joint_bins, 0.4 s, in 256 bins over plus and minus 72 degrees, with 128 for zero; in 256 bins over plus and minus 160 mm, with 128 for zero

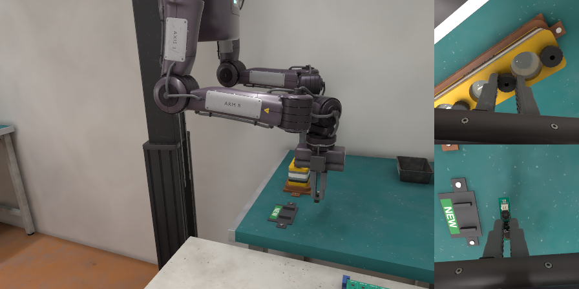R joints -14 2 8 100 -44 -85 -42, 357 -235 71, 0 0 -100, 98 -21 0, 8. L joints -3 3 -18 93 -71 -88 -142, 348 66 88, 0 0 -100, 78 62 0, 22. Torso joints 902. Base. Camera 278 -992 446, -21 93 -31, 98 20 -5

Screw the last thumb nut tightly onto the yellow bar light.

128 128 128 128 128 128 128 12 127 128 128 129 132 127 133 84 128 128 128 128
